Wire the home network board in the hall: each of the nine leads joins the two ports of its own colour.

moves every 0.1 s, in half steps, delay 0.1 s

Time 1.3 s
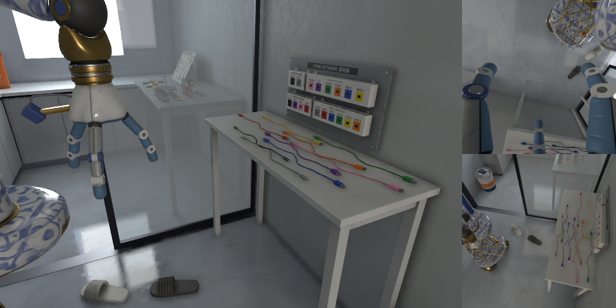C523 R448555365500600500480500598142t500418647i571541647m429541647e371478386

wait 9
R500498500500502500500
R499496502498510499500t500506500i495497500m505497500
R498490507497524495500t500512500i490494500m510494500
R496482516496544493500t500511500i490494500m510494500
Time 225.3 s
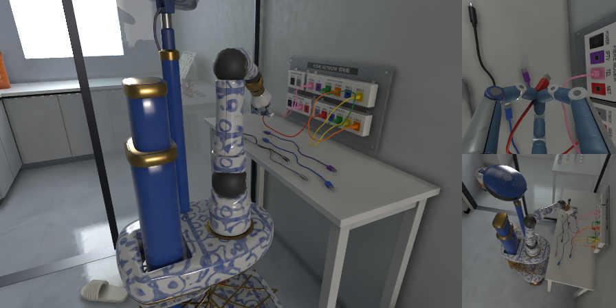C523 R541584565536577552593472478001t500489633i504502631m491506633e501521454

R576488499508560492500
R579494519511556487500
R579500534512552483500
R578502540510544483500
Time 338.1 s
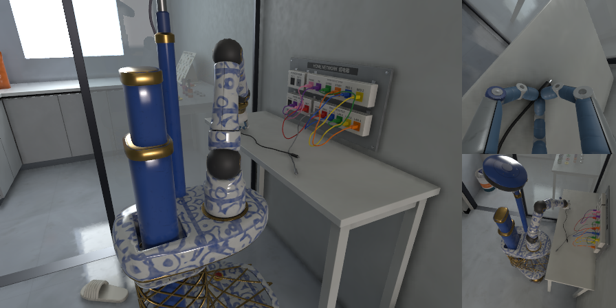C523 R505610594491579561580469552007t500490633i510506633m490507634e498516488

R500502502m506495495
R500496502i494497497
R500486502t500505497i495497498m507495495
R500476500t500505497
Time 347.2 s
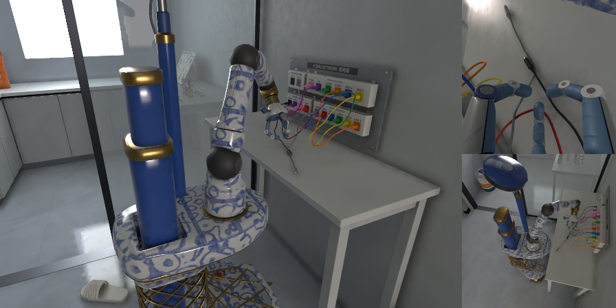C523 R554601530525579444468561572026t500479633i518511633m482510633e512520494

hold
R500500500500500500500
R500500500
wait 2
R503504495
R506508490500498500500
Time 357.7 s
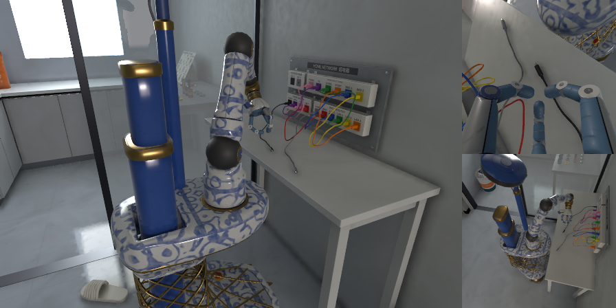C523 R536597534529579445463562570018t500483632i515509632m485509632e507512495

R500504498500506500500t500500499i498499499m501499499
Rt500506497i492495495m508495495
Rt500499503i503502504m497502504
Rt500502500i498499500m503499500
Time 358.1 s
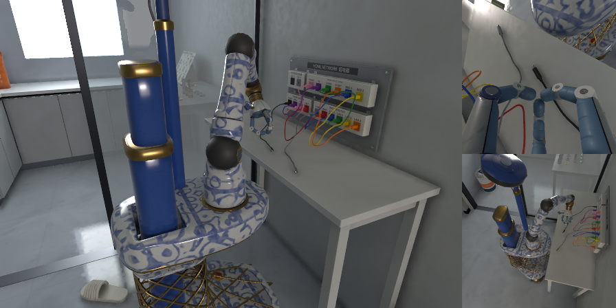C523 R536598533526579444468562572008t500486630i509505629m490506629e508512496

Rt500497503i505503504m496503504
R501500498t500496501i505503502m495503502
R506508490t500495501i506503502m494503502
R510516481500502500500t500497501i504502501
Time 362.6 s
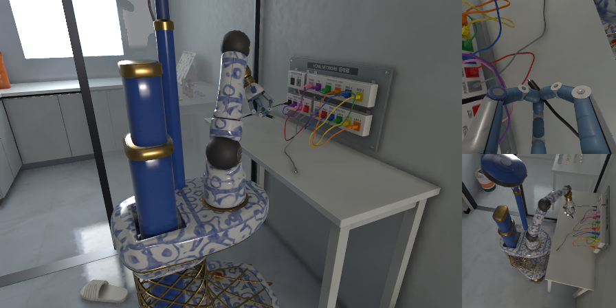C523 R538581557552581474427558535002t500493630i510504633m491504633e504510493

R518444595498440490500
R528444594499442486500
R537446588500444484500
R541448582501446481500
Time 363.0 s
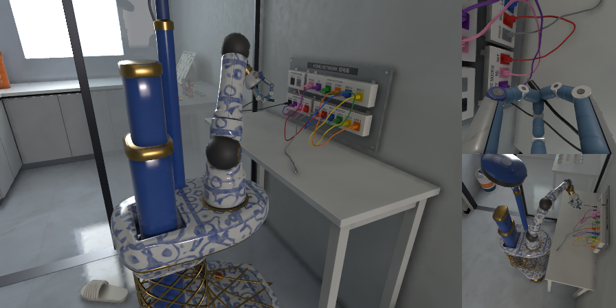C523 R542569577564576497424564501002t500493630i510504633m491504633e504512497

R547448579505446480500
R550452576506448482500
R552460567506458484500
R556470558507468486500
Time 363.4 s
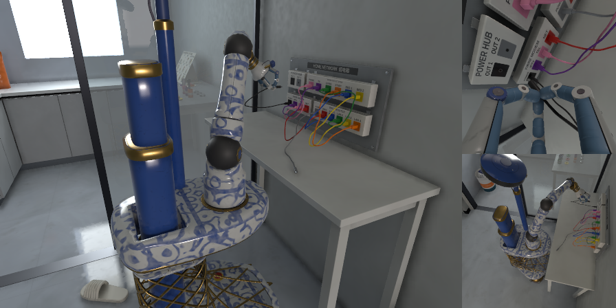C523 R552558595569568524437573476002t500493630i510504633m491504633e506513498

R547484540504480493500
R534494522503490497500
R521498511
hold
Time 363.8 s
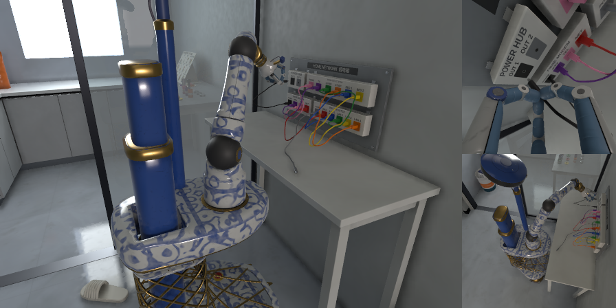C523 R560555603569564534444577470002t500493630i510504633m491504633e510514499

hold
R502500500
hold
hold
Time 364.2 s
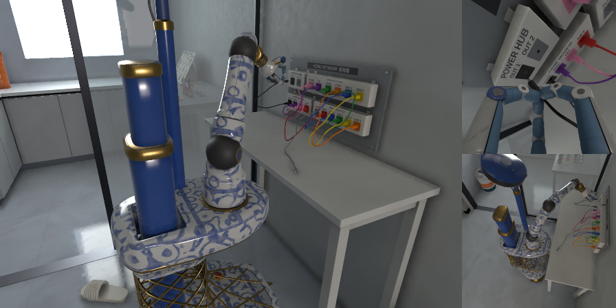C523 R561555603569564535444577470002t500493630i510504633m491504633e511514500

R505500503500502502500
R512502505499506502500
R516502506499506502500
R516500506499504502500
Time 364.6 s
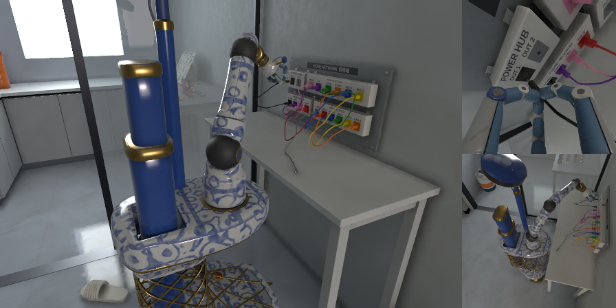C523 R563556604569565532442576471002t500493630i510504633m491504633e511516501

R516500504
R514500505
R511500503
R511500503t500503498i489495492m511495492
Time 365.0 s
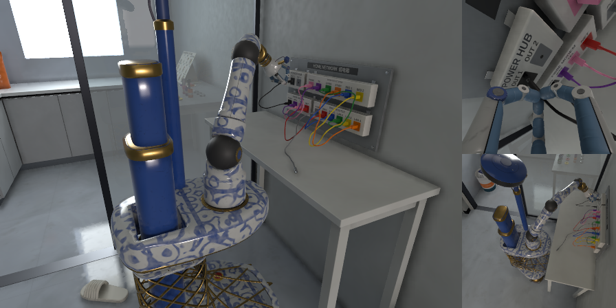C523 R565556605569566531441576471002t500494630i510504633m491504633e513518504

R513500503t500504498i488495492
R516500504i488494491m512494491
R517502504t500504498
R519502503
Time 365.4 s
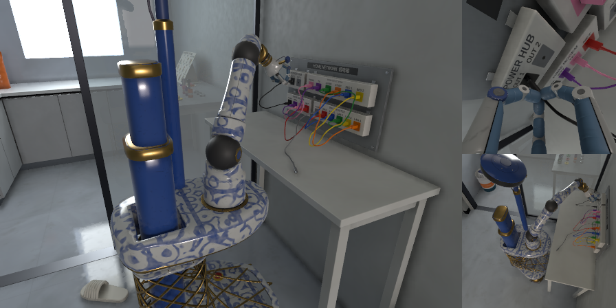C523 R566556605569566532441575471002t500495629i510505633m491505633e513518504

R524502504
R526504504
R528506505
R530508505
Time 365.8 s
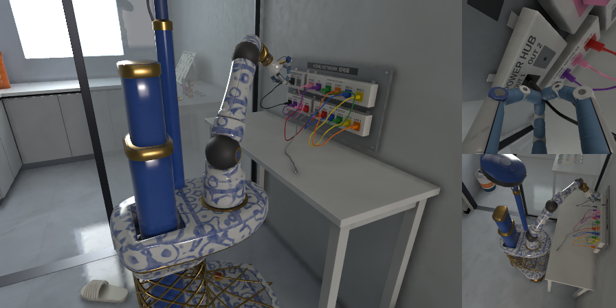C523 R567555605569565532441576471002t500496629i510506632m491506632e514519505

R524508504
R523506502
R515504500
R506504500
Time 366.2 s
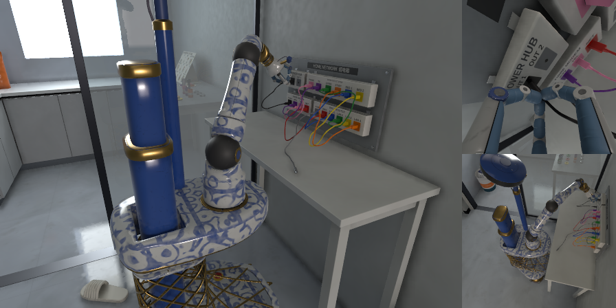C523 R568555606568566532441576471002t500496628i510506632m491506632e514519505

R504504499
hold
R508502500
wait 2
R506502499t500501500i491496494m509495494
R503502497t500495502i498499497m502499497
R501502498t500491504i502502500m497502500
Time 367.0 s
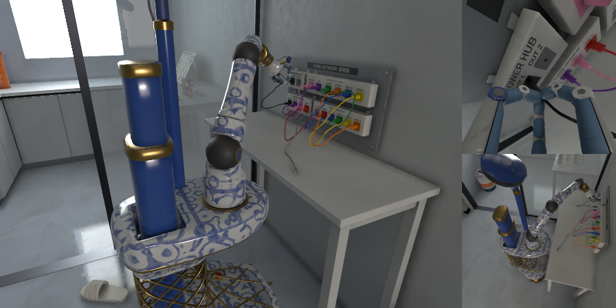C523 R568556606569565532441576471002t500495629i510505633m491505633e514519505

R499500496t500491503i503503500m496503500
R487496491500502500500t500491504i504504501m496503501
R470490481499504502500t500496502i502502501
R447484454498514507500t500499500i501500500m499501500
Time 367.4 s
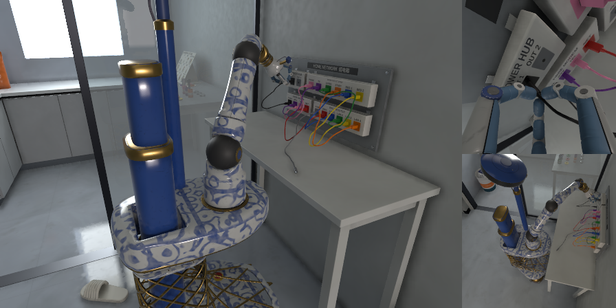C523 R567556605569565531441576472012t500486632i512507633m488507633e513518504

R434484428497526511500t500501500
R437492406496538517500m501500500
R450506393495546520500t500501500
R465520387495550520500
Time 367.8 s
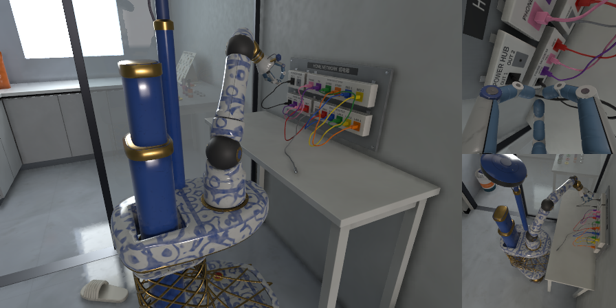C523 R555553590568571519432571482014t500485633i513507633m487508633e508512497

R477530384498550515500
R489536381499552513500
R497542381499552511500
R502548384498552509500
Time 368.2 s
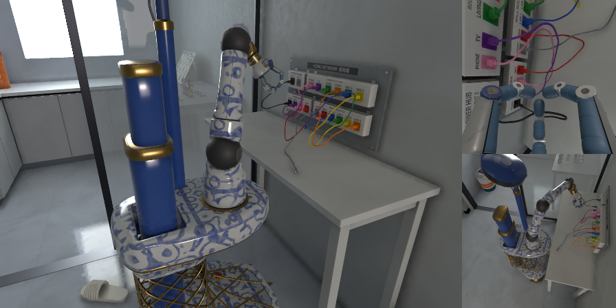C523 R549559565562578495422563508014t500485633i513507633m487508633e504507487

R504550386499552504500
R504552386500552502500
R505554387499552502500
R507556389499552502500
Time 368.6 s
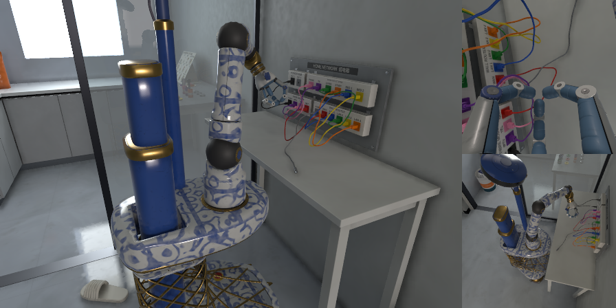C523 R550569541554580474428560536014t500485633i513507633m487508633e502504478

R509558388499552502500
R511558388498552500500
R511558388498554500500
R511560390498554500500
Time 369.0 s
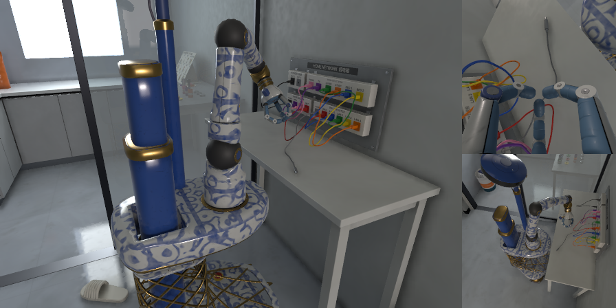C523 R551581517540580456446560559014t500485633i513507633m487508633e501503472

R510558392498552500500
R509550403498544499500
R508542418498536499500
R506530443498526500500
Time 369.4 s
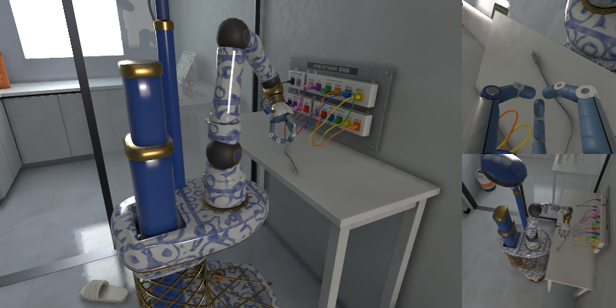C523 R553593494522579443471561574014t500485633i513507633m487508633e503503469

R505518464498518500500
R501508481500510500500
R502502493
hold
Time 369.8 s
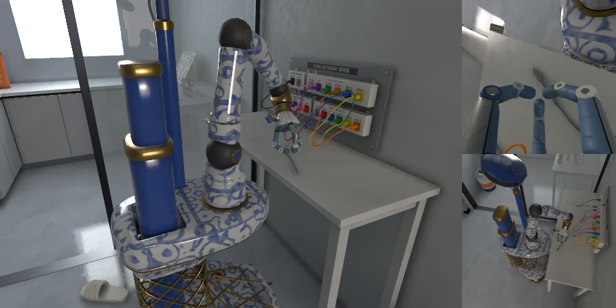C523 R554598485513579440482562577014t500485633i513507633m487508633e504503469

R500500500
hold
hold
R501506498t500499500i501501500m499500500
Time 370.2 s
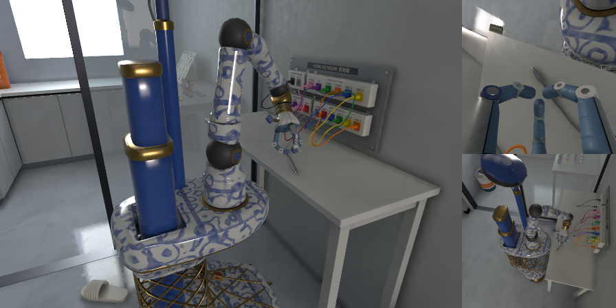C523 R554598484513579440482561577014t500485633i513507633m487508633e504503469

R502514493
R503524489500498500500
R503530489
R501528489
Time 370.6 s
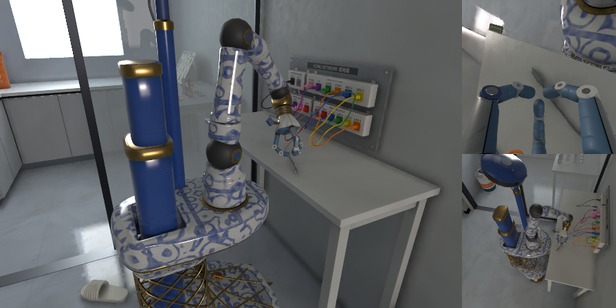C523 R554601483514579440482561577015t500484633i514508633m487508633e505503469

R502524491
R502522493
R501522496
R501518498
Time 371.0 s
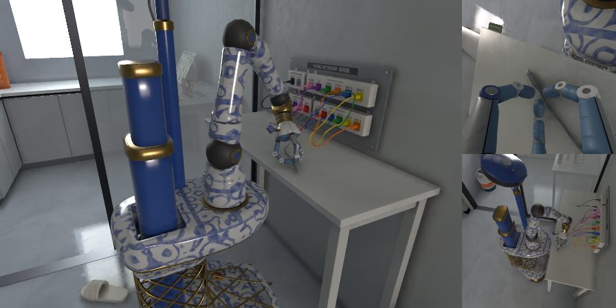C523 R555607481514579440482562577016t500484633i514508633m487508633e507503471

R500514498
R500508500
Rm499501500
R501504498m499502501
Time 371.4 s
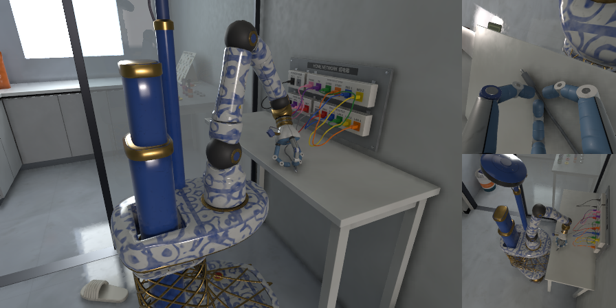C523 R555609481514579440482561577015t500484633i514507632m487506632e508504473

Rm499503501
R500504498i500503501
Rm499504501
Rt500498500i502504502m498505502
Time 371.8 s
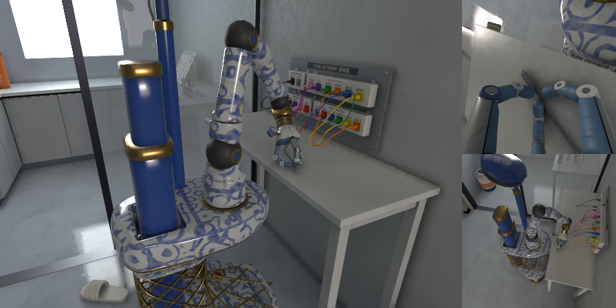C523 R555610481514579440482561577014t500484633i514506632m487506632e508504473

R502504493m497506502
R503504487i503505502m496506502
R505504480m496506502
R505506478i503504502m496505503
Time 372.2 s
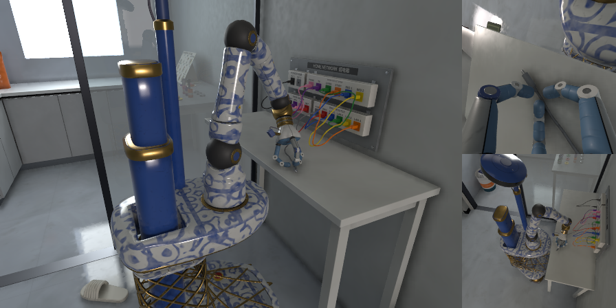C523 R555609480514579441482561577017t500483633i514508632m486508631e508504472

R505506478i503503501m496504503
R505506478
R504508483m496503504
Rm496502504
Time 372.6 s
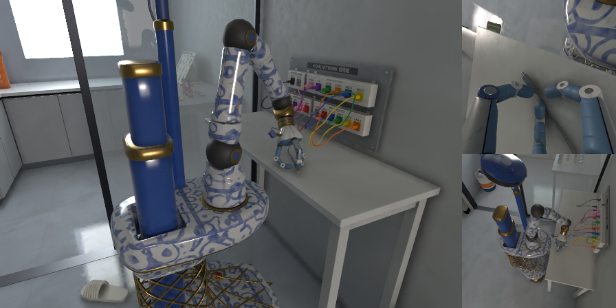C523 R556609477514580441482561577020t500482633i516510632m485510631e507503470

hold
hold
R503498489i501501502m496502505
R507488480
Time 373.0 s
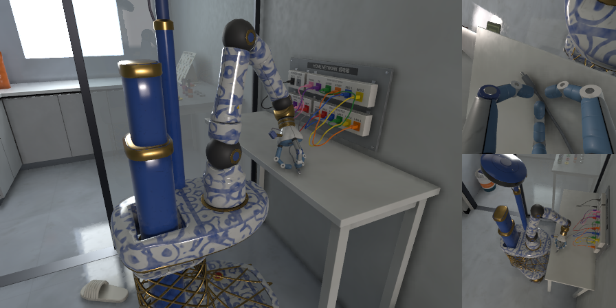C523 R556609476514580441482561577021t500482633i516510632m485510631e507503470

R512490472i500500501m496502504
R512496472i499498499
R508508482m499500500
R502514491m500499499
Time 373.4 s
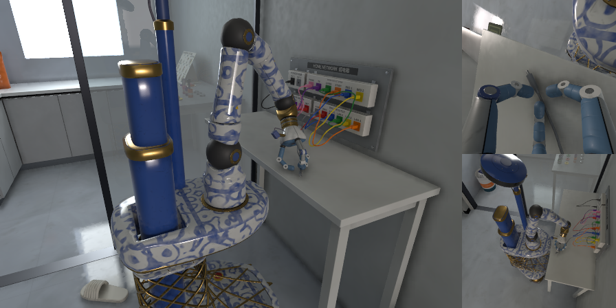C523 R558608471514579441482561577024t500482633i517511634m481512636e506503467

R500512498i499499499m501499499
hold
Rm501502502
Rm502502501
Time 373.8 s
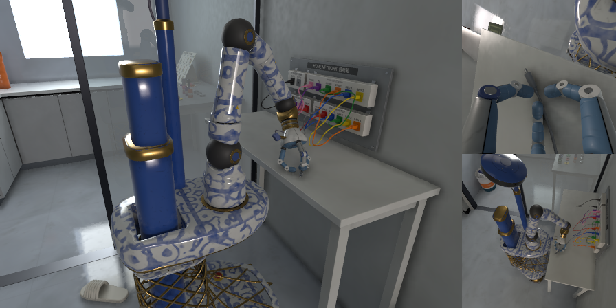C523 R558609471514579440482561577021t500482633i516509632m482508633e506503468

R500504498t500501499i499500500
R500506498t500505499i496498500m505500500
R498506500t500505500m505499500
R498508500i496499500m505500500
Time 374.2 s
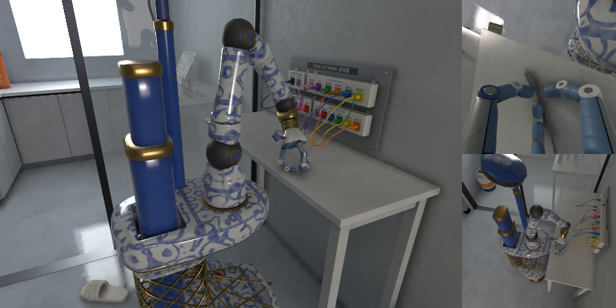C523 R559609471514579440482561577018t500484632i515507632m484507632e507503468

Rt500504501i495499501m505500501
R500506500t500504500m505500501
Rt500505500i495500501
R500502500t500505500i495500500m505500501
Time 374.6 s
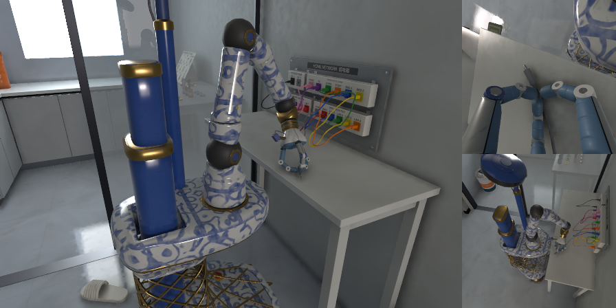C523 R558610471514579441482561577007t500489633i511504633m488504632e507503469

R500500498t500505500i494500500m505500501
R500494498t500505500i494499500m505499500
R500486498t500506499i494498499m505498499
R500478500t500506499i494497499m506497499
